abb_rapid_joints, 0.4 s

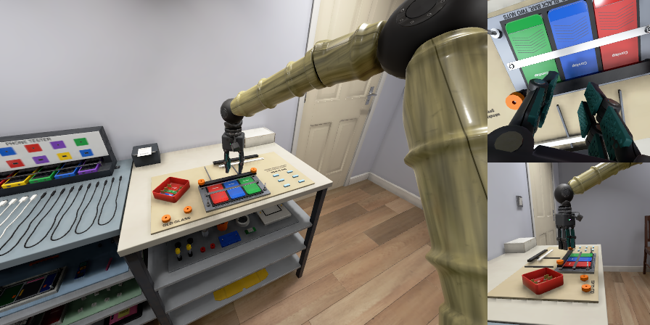R joints 137 10 39 89 -36 -63 55, 782 2 88, 0 0 -100, 20 98 0, 40. Torso joints 401. Camera 141 -5 475, 87 -4 -50, -5 -100 0
MoveAbsJ [137.0,9.5,38.6,89.1,-35.7,-63.4,54.6], vmax, fine, tool0;
g_MoveTo 40.2;
Set_torso [401.1];

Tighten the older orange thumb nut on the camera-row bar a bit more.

MoveAbsJ [133.8,17.4,40.5,87.9,-43.2,-66.8,29.0], vmax, fine, tool0;
Set_torso [400.2];
